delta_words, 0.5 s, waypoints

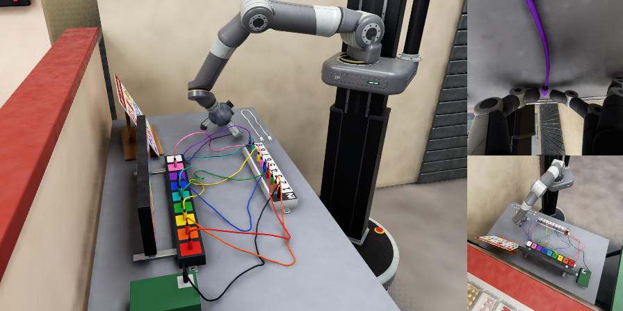R 9 723 1530, 54 79 29, -34 -11 93, 16, tips 0 -21 158, 30 123 159, 0 18 160, -30 125 157. Base. Camera 1535, -1 48 88, 100 1 0

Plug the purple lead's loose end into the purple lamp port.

R left 1 down 2 tipaway 0 close 10t500505500i500502498m500495500r500500500 B500500500
